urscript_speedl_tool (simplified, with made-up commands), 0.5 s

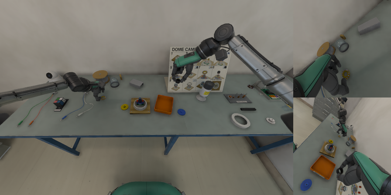R 156 295 389, -1 100 0, -97 -1 25, 8, tips 15 31 125, 15 62 126, 7 45 63, -10 42 56, -22 41 51. L -280 446 424, 0 100 1, -2 1 -100, 24, tips 16 -20 107, 16 -74 107, 6 -44 74, -10 -40 66, -21 -39 60. Base. Head 0 32. Camera 1176, 0 74 68, 100 0 0

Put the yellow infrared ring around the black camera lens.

right: speedl(in_tool([0.000, 0.000, 0.000, 0.00, 0.00, 0.00]), a=5)
right: rq_move(255)
right: set_thumb([0.000, 0.000, 0.000])
right: set_index([0.000, 0.000, 0.000])
right: set_middle([0.000, 0.000, 0.000])
right: set_ring([0.000, 0.000, 0.000])
right: set_little([0.000, 0.000, 0.000])
left: speedl(in_tool([-0.001, 0.001, 0.024, 0.00, 0.00, 0.00]), a=5)
left: rq_move(192)
left: set_thumb([0.000, 0.000, 0.000])
left: set_index([0.000, 0.000, 0.000])
left: set_middle([0.000, 0.000, 0.000])
left: set_ring([0.000, 0.000, 0.000])
left: set_little([0.000, 0.000, 0.000])
set_base([0.000, 0.000, 0.000])
set_head([0.00, 0.00])
